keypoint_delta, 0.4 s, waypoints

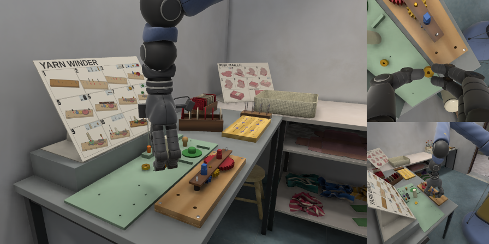R -54 273 545, 0 100 -1, 32 -1 -95, 13, tips 0 -19 159, 15 16 160, -15 17 160. Base. Camera 373, 0 29 96, 100 0 0

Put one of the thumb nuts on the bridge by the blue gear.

R572504506502500485503500514t500504498i500497499m500497499 B500500500
